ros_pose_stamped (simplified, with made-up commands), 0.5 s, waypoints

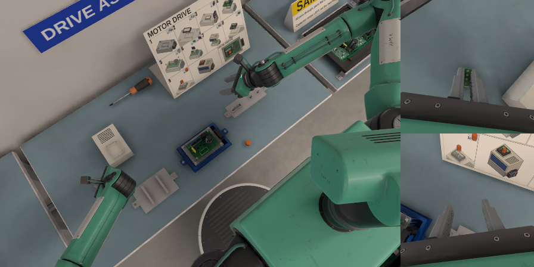R 534 -186 111, 53 35 -77, 54 -84 -1, 49. L 543 403 25, 50 38 -78, 60 -80 0, 11. Base. Camera 174 228 1064, 27 -22 -94, -62 -79 1
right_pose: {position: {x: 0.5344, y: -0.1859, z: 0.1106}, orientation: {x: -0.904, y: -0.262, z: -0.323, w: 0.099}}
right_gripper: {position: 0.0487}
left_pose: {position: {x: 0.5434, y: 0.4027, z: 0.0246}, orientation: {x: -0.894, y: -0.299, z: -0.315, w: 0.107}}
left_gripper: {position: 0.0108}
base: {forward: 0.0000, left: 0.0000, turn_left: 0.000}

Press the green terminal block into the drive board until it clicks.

right_pose: {position: {x: 0.5345, y: -0.1858, z: 0.1105}, orientation: {x: -0.904, y: -0.261, z: -0.323, w: 0.099}}
left_pose: {position: {x: 0.5419, y: 0.3971, z: 0.0506}, orientation: {x: -0.899, y: -0.284, z: -0.316, w: 0.102}}
left_gripper: {position: 0.0000}
base: {forward: 0.0000, left: 0.0001, turn_left: 0.000}
